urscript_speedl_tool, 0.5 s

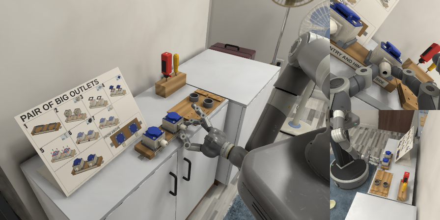R 82 623 739, -76 0 65, 52 -60 60, 20, tips 0 -23 175, 30 95 176, 0 20 178, -30 95 176. Base. Camera 674, 0 58 81, 100 1 0

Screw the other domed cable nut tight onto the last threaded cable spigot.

speedl(in_tool([0.000, -0.002, 0.000, -0.10, -0.05, 1.02]), a=5)
rq_move(246)
set_thumb([0.000, 0.000, 0.000])
set_index([0.000, 0.000, 0.000])
set_middle([0.000, 0.000, 0.000])
set_ring([0.000, 0.000, 0.000])
set_base([0.000, 0.000, 0.000])
